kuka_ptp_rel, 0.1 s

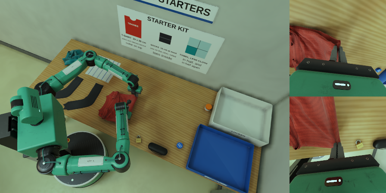R joints 93 18 -99 99 86 -84 27, 564 -11 951, 9 -5 -99, 80 -59 11, 2. L joints 92 33 -98 81 91 -76 101, 703 175 949, 9 -8 -99, 80 -59 12, 7. Torso joints 634. Base. Camera 508 -555 2303, 17 45 -88, 95 -30 3

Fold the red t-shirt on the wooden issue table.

R: PTP_REL {A1 0.68, A2 -0.19, A3 0.08, A4 0.23, A5 0.41, A6 -0.55, A7 0.25}
R: GRIP(3.0)
L: PTP_REL {A1 0.39, A2 0.28, A3 0.27, A4 0.35, A5 0.21, A6 -0.54, A7 0.05}
L: GRIP(5.1)
